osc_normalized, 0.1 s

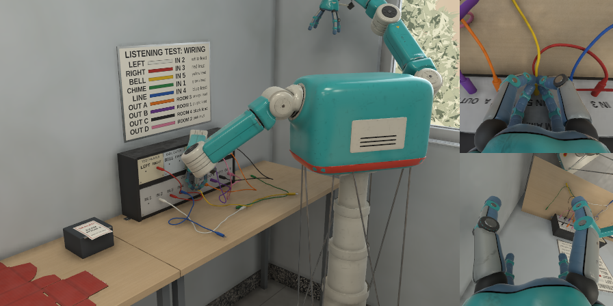R 481 -90 1447, 14 10 -98, -17 98 7, 126, tips 0 -73 123, 72 0 123, 0 72 123, -72 0 123. L 364 501 829, 11 5 -99, -98 17 -10, 6, tips 0 8 121, 8 0 121, 0 -12 123, -12 0 124. Base. Camera -1316 776 1485, 93 -23 -29, -24 -97 -1

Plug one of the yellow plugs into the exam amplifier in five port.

[0.000, 0.000, 0.000, 0.000, 0.000, 0.000, -1.00, 0.000, 0.000, 0.000, 0.000, 0.000, 0.000, 0.000, 0.000, 0.000, 0.000, 0.000, 0.000, 0.000, 0.000, 0.000, 0.000, 0.000, 0.000, 0.69, 0.000, 0.009, 0.002, 0.008, 0.000, 0.004, 0.000, 0.000, 0.000, 0.000, 0.000, 0.000, 0.000, 0.000, 0.000]
